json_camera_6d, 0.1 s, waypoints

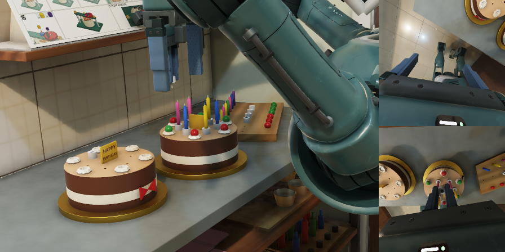R -42 -113 1267, 6 96 27, 43 -27 86, 17. L -13 -74 796, 6 96 27, 38 -27 88, 110. Base. Camera 427, -6 -96 -27
{"right": {"position": [-0.042, -0.113, 1.267], "rotation": [-0.903, -0.060, 0.426, 0.426, -0.266, 0.865], "gripper": 0.017}, "left": {"position": [-0.013, -0.074, 0.796], "rotation": [-0.921, -0.049, 0.387, 0.385, -0.268, 0.883], "gripper": 0.110}, "base": [0.000, 0.000, 0.000]}

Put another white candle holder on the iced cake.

{"right": {"position": [-0.060, -0.103, 1.246], "rotation": [-0.902, -0.064, 0.427, 0.427, -0.263, 0.865], "gripper": 0.014}, "left": {"position": [-0.014, -0.074, 0.796], "rotation": [-0.921, -0.048, 0.386, 0.385, -0.268, 0.883], "gripper": 0.110}, "base": [0.000, 0.000, 0.000]}
